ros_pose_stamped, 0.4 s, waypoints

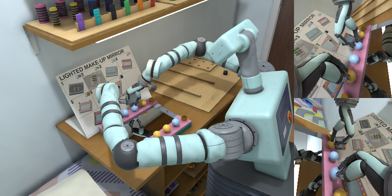R 607 70 75, 1 1 -100, 87 50 2, 5, tips 13 31 104, 18 49 105, 4 48 104. L 635 176 76, 1 0 -100, -64 77 -1, 6, tips 13 -29 105, 18 -48 105, 4 -47 104. Base. Camera 10 830 754, 47 -68 -56, -84 -54 -5
right_pose: {position: {x: 0.6073, y: 0.0702, z: 0.0754}, orientation: {x: 0.500, y: 0.866, z: 0.007, w: 0.003}}
right_gripper: {position: 0.0051}
right_thumb: {thumb_x: 0.0131, thumb_y: 0.0307, thumb_z: 0.1041}
right_index: {index_x: 0.0180, index_y: 0.0487, index_z: 0.1052}
right_middle: {middle_x: 0.0039, middle_y: 0.0482, middle_z: 0.1041}
left_pose: {position: {x: 0.6352, y: 0.1764, z: 0.0757}, orientation: {x: -0.341, y: 0.940, z: 0.000, w: 0.007}}
left_gripper: {position: 0.0059}
left_thumb: {thumb_x: 0.0128, thumb_y: -0.0288, thumb_z: 0.1048}
left_index: {index_x: 0.0177, index_y: -0.0480, index_z: 0.1053}
left_middle: {middle_x: 0.0038, middle_y: -0.0467, middle_z: 0.1040}
base: {forward: 0.0000, left: 0.0000, turn_left: 0.000}

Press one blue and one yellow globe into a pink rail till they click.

right_pose: {position: {x: 0.5996, y: 0.0366, z: 0.0871}, orientation: {x: 0.500, y: 0.866, z: 0.002, w: -0.002}}
right_gripper: {position: 0.0041}
right_thumb: {thumb_x: 0.0126, thumb_y: 0.0310, thumb_z: 0.1046}
right_index: {index_x: 0.0178, index_y: 0.0470, index_z: 0.1055}
right_middle: {middle_x: 0.0037, middle_y: 0.0479, middle_z: 0.1068}
left_pose: {position: {x: 0.6286, y: 0.1434, z: 0.0879}, orientation: {x: -0.341, y: 0.940, z: 0.001, w: 0.002}}
left_gripper: {position: 0.0010}
left_thumb: {thumb_x: 0.0130, thumb_y: -0.0341, thumb_z: 0.1041}
left_index: {index_x: 0.0177, index_y: -0.0487, index_z: 0.1051}
left_middle: {middle_x: 0.0038, middle_y: -0.0494, middle_z: 0.1073}
base: {forward: 0.0001, left: 0.0000, turn_left: 0.000}
